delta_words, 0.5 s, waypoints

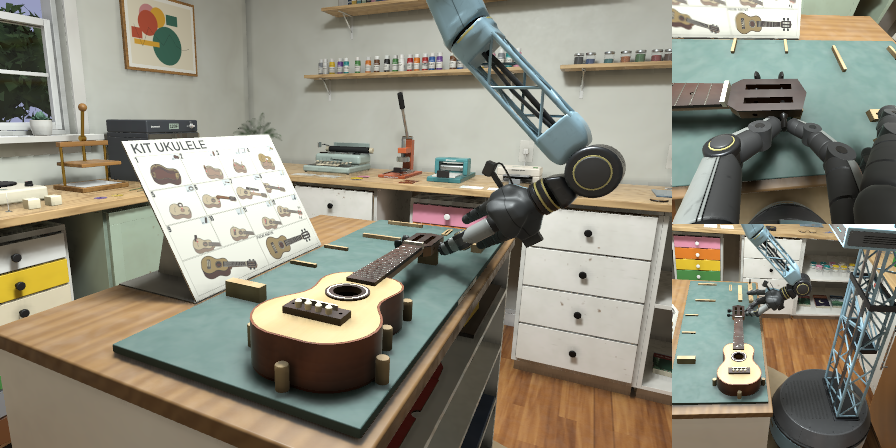R 229 238 884, -68 57 46, 56 0 83, 5, tips 0 -15 176, 30 117 163, 0 13 178, -30 117 163. Base. Camera 307, 0 22 98, 100 -1 0

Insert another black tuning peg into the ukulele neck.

R left 2 away 1 close 5t500502499i500500500m500496499r500499500 B500500500
